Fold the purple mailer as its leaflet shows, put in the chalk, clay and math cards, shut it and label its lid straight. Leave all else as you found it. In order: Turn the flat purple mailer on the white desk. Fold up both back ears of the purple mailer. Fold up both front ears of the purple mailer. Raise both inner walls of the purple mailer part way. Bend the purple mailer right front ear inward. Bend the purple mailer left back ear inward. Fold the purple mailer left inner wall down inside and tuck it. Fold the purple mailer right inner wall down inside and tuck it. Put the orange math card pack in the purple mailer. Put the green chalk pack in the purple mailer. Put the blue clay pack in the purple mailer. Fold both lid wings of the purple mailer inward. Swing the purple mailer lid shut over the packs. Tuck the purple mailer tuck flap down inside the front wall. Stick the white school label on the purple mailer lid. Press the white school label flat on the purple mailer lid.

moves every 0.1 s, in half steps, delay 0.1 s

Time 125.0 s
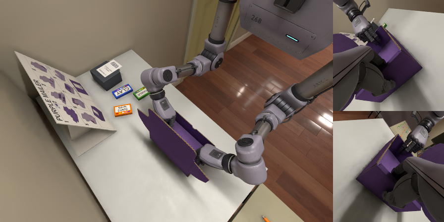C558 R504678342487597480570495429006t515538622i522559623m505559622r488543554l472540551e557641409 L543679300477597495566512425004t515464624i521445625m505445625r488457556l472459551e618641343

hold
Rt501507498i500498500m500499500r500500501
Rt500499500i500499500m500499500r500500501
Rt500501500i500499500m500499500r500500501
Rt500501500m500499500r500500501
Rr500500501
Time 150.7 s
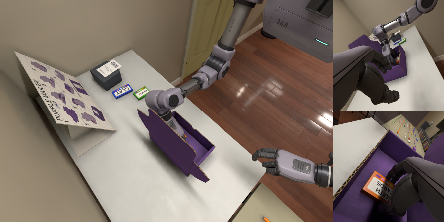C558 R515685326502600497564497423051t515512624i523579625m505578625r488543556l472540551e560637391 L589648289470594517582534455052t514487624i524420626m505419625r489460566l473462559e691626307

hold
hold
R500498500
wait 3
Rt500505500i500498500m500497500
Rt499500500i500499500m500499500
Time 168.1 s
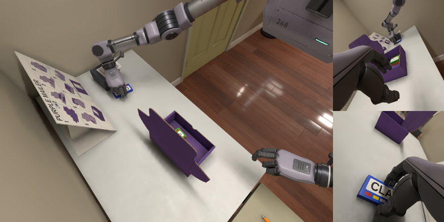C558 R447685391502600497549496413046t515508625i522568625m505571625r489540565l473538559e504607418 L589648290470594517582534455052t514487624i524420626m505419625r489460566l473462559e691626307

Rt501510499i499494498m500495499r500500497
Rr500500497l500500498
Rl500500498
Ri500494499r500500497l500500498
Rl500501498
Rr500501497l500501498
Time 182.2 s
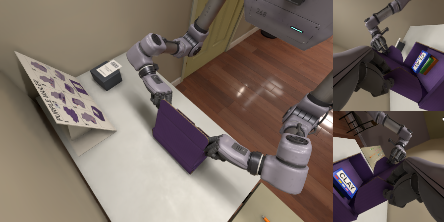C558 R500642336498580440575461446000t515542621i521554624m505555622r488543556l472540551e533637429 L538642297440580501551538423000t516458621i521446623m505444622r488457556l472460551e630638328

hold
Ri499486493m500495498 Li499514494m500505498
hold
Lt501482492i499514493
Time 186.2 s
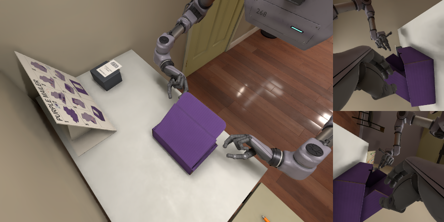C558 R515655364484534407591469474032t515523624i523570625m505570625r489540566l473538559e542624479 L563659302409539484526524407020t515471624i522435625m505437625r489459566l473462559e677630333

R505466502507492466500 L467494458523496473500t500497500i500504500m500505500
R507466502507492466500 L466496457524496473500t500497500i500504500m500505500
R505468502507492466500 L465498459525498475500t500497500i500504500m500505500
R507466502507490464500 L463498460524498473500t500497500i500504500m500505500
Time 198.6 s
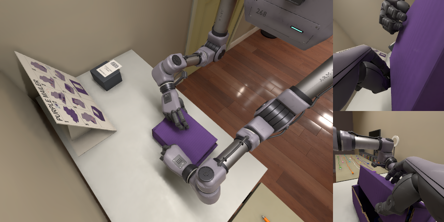C558 R524656332553573457483459410063t518507625i524585625m505586625r489541564l473537558e563641425 L507674306466586539557552436000t515459624i521449625m505451624r488459561l473461555e592623321

Rt495496499
Rt494498500r500500501
R497500499t494500500
R501504502492498507500t496502500i500497500m500496500
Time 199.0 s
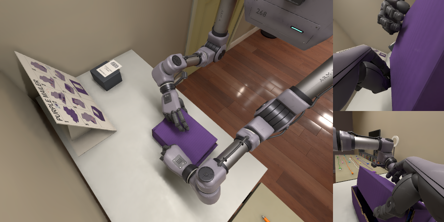C558 R524656332553573456483459410074t518500624i524590626m505590625r489540567l473538560e563641425 L507674306466586539557551436000t515459624i521449625m505451624r488459561l473461555e592623321

R504510507481498517500t498507501i500499500m500498500r500500499
R508514512475498525500t498515500i500495500m500494499r500500497l500500498
R510514516474498528500t499525499i499491500m500491499l500500497
R512514517471498527500t499531496i499486500m500487498r500500497
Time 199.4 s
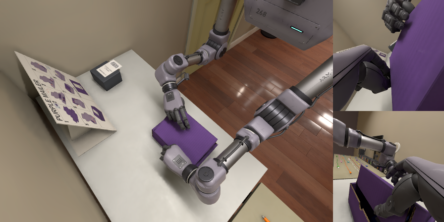C558 R524658333543573447490446417064t518507625i524587626m505586625r489540565l473538559e565641429 L507674306466586539557552436000t515459624i521449625m505451624r488459561l473461555e592623321

R515514518471498527500r500500497l500500497
R513512514479500520500t500525495i499487498m500487498r500500497
Rt497488501i500504500m500506502r500498503l500500503
R503502503t497482501m500508502
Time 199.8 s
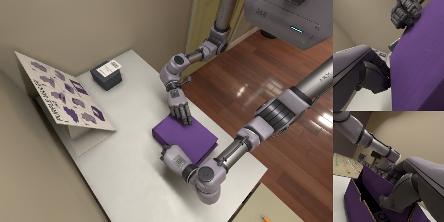C558 R526660336531570436501432427033t517527623i523577625m505574624r488541562l473538556e568641438 L507674306466586539557552436000t515459624i521449625m505451624r488459561l473461555e592623321

Rt497479501i501507500m500510502r500498505
Rt497486499i500503499m500504500r500500503
Rt497492500m500500499
Rt497497500i500499500m500499500r500500502
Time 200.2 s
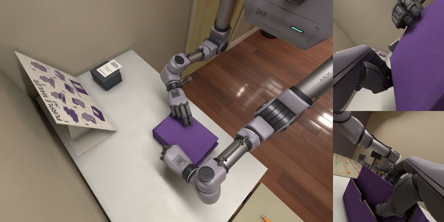C558 R527660336531570435501432427062t516506624i524582625m505583625r489540567l473538560e568641439 L507674306466586539557552436000t515459624i521449625m505451624r488459561l473461555e592623321

R500500500502500499500t497500500m500499500r500500501
R501500502510498499500t497503500
R502500506518498496500t497495499i501507500m500507500
R503498508521500495500t497494499i501508500m500508500r500500499
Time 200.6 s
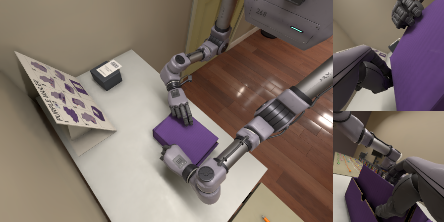C558 R527660337532573439501436423062t515505624i524582625m505582625r489540568l473538560e569641438 L507674306466586539557552436000t515459624i521449625m505451624r488459561l473461555e592623321

R505500509525500494500
R504500507525498494500r500500498
R504502507523498494500t500501500 L504498488500498500500
R505502509523500494500t502504501r500499498 L516496465500496500500
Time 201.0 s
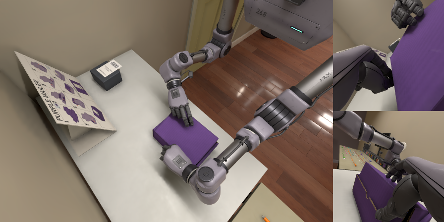C558 R528660339536581454498451413075t513499623i524590625m505589625r489541567l473538560e571641432 L507674305466586539557552436000t515459624i521449625m505451624r488459561l473461555e592623321

R507504508522498497500t502503501i500502500m500502500 L532488445500496500500
R507508508520498497500 L548478435
R508516510516498499500t501499500i500502500m500501500 L557470432
R510530509510496503500r500500501 L563468432
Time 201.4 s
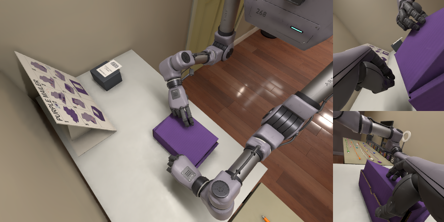C558 R529661341539586467498465406076t514502624i525592625m505595625r489540565l473538560e573641426 L515670293465586538558551437000t515459624i521449625m505451624r488459561l473461555e597623315

R510538509506496506500t500497500i500502500 L558470436
R507538508504496507500t500498500m500498501 L549476445
R502532506504496507500m500497501 L532482464500500500500
R502530506504496505500 L514492485
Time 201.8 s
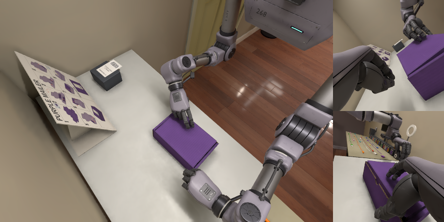C558 R530668343536589471501469405080t515500624i525593625m505597625r489540566l473538560e575640426 L527664280465586538559551437000t515459624i521449625m505451624r488459561l473461555e605622306

R501522504m500496500
R501514504503500501500m500495501 L501502502
Rm500493501
Rm500491502
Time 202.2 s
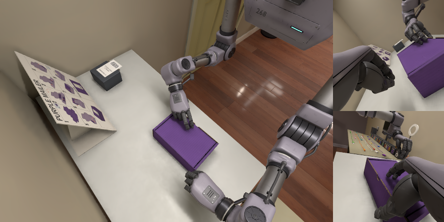C558 R530671343534589471503468405081t515500624i525593625m505599624r489540566l473538560e575640426 L527663279465586538559552437000t515459624i521449625m505451624r488459561l473461555e606622304

Rm500491502
R501502502m500490502 L510496505500496500500t501499500i500501500m500499501
R503482503 L531486511499490498500t500510501i501490501m500488502r500501502l500501502
R503458503m500490501 L557476519499486496500t501521501i502476501m500473501r500501504l500501504
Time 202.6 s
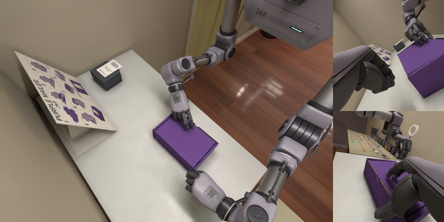C558 R530670343534590472503469405080t515500624i525593625m505595626r489540566l473538560e575640426 L529662279464586537560551439000t515460624i521448626m505450625r488459561l473461555e608623305

R501436502500500500500m500499500 L574466525496480495500t500527500i503472500m500470500r500501505l500501505
R494432500494502502500t500503500i500496500m500498499 L584460529496476495500m500479499
R485444501489504504500t500507500i499493500m500496499 L587460532498476494500t500512499i501489499m500490499
R475462502481504506500t500510500i499490500m500492499 L589460533498476494500
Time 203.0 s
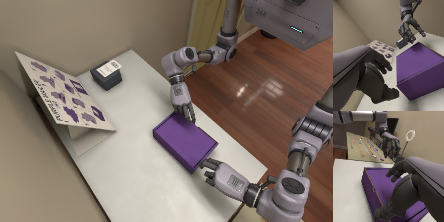C558 R529657344533589469502467406074t515501624i525592625m505588626r489540566l473538560e576640424 L545655284463588528571547447050t515485625i523421626m505420625r489460566l473463560e629633313

R465478501474506511500t500511500i499489500m500490500 L589460533497476497500
R460488501468508513500t500512500i499489500m500489500 L581462532497478497500
R460494501468508513500t500511500i499489500m500495500 L565468524499482496500
R460494501470508512500t500509500i500495500m500495500 L544478517499488498500
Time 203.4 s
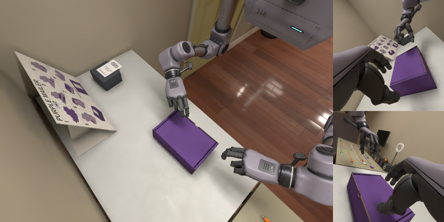C558 R521652343524584451502449414048t515514624i523578625m505577625r489540566l473538560e569641435 L563646291462590519581543459055t515488624i524418626m505418625r489460566l473463560e660632316

R466496499474506511500t500503500i500496500m500497500 L522490507
R477498500484506508500t500503500
R487498500492504503500t500503500i500496500m500498500r500500499
Rt501500500i500499500r500501500
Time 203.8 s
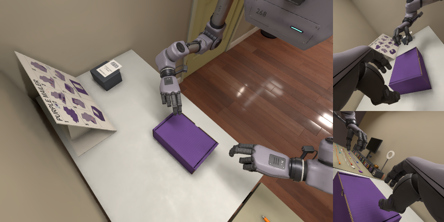C558 R514651343516576438502436423038t515520624i523573625m505573625r489540566l473538560e562640446 L567644292462591517582542462055t515488624i524418626m505418625r489460566l473463560e672627315

Rt500501500r500501500
Rr500500501
B500501497
Rr500499500 B499505485
B499510469
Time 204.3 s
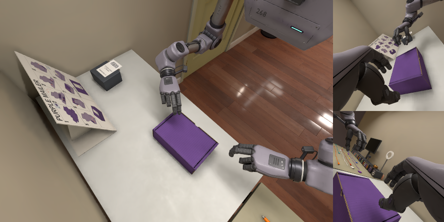C558 R514651343516576437502436423036t515521624i523572625m505572625r489540567l473538560e562640447 L567644292462591518582542462055t515488624i524418626m505418625r489460566l473463560e672627314

B499514453
L499500498 B498517442
B498519435
B498520435
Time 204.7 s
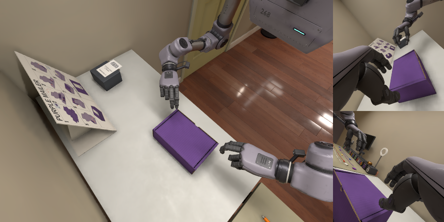C558 R512651352508576436492436423036t515521624i523572625m505572625r489540566l473538560e573640449 L558645294464591522576542451055t515488624i524418626m505418625r489460566l473463560e664627303

B498519438
B498515449
B499511464
B500506480
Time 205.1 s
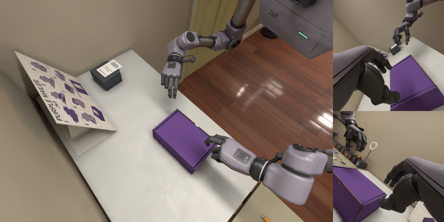C558 R512651364496576435478436426036t515521624i523572625m505572625r489540566l473538560e589640448 L546645299469591528566542438055t515488624i524418626m505418625r489460566l473463560e652627289

hold
hold
hold
hold
